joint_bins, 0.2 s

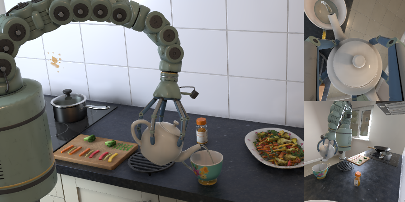R joints 45 25 17 10 151 -25 -12, 113 -501 181, -38 11 -92, -52 79 31, 132, tips 0 -69 192, 67 -22 192, 42 58 192, -45 61 192, -69 -22 192. Torso joints 425. Camera -1374 -779 918, 91 19 -37, 17 -98 -8

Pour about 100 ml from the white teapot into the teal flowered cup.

128 128 128 128 128 128 128 164 128 128 128 128 128 128 128 128 128 128 128 128 128 128 128 128
